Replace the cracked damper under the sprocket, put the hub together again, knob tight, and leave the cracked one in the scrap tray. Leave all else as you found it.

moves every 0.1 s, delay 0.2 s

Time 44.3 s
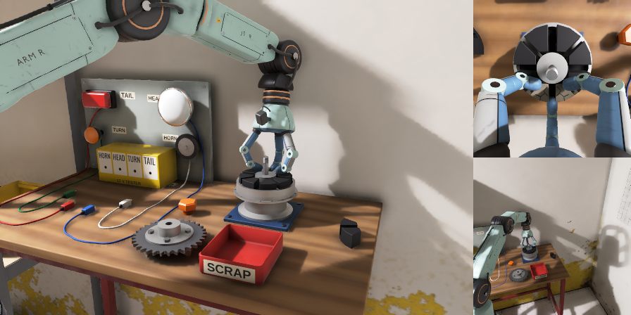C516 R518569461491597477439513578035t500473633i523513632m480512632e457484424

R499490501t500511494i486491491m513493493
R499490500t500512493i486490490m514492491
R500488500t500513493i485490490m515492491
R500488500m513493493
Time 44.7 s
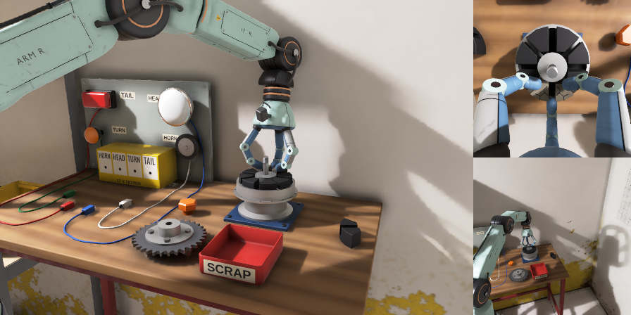C516 R518567461491597477439512578035t500473633i522513633m479511633e457484423

R500493500t500512494i486491491m512494495
R500498500
Rm510494495
Rt500511493i487492491m510494495
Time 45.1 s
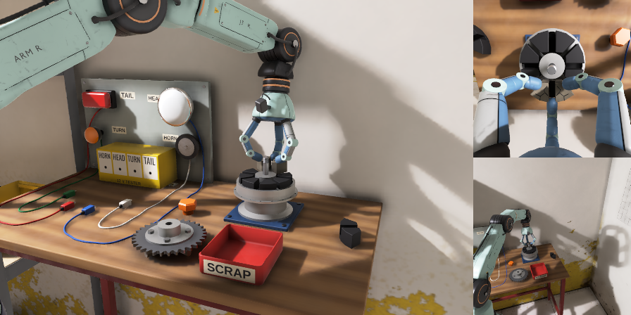C516 R518562461491597478439512578034t500473634i523513633m480511632e456482423

Rt500510494i488492492m509494496
R500499500m508495496
R500489500i489492493m508495497
R500476500i489493493
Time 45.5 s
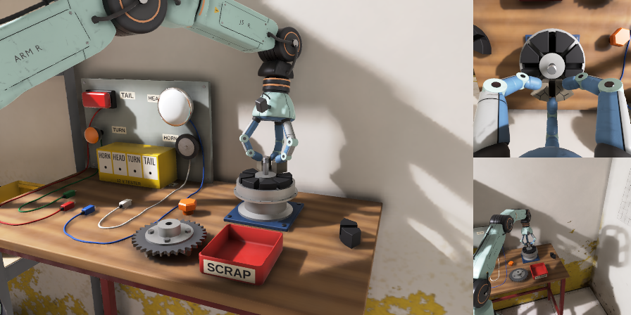C516 R518562461491597478439512578035t500473634i523512633m480511632e456482423

R499466499t500509495m507495497
R498463496t500507496i492494495m505497498
R496472484500502500500
R493485471500504500500i491494494
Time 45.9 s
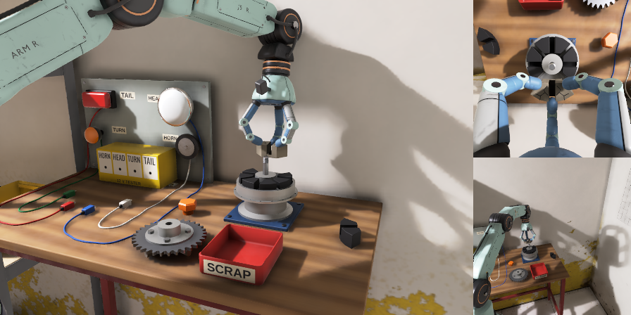C516 R518551461491597478439512578035t500473634i523513633m480512633e455479422

R490500461500505500500t500509495i490493494m507495497
R489509457500505500500i489493493
R488514456500505501500
R488515455500505501500
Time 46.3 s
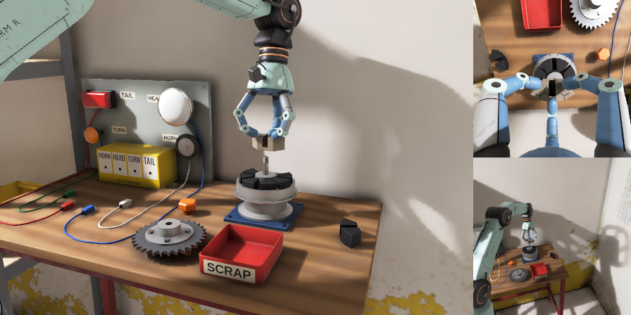C516 R514548445490597479444512582035t500473634i523513633m480512633e449464412

R489515455499506500500
R489514455499506500500
R488514456500505500500
R488514455500505500500
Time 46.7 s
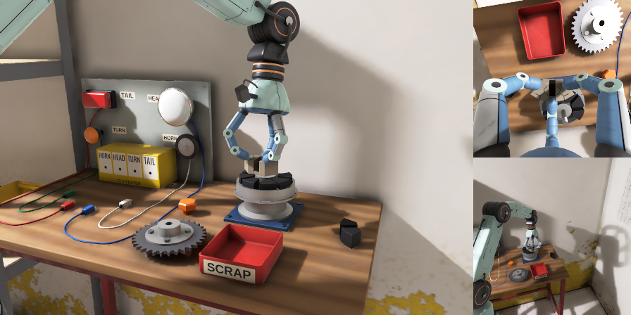C516 R510553428488597480451512586035t500473634i523513633m480512633e446457406

R488514455499505500500
R489516457499505500500
R491524465500504500500
R494530475500503501500
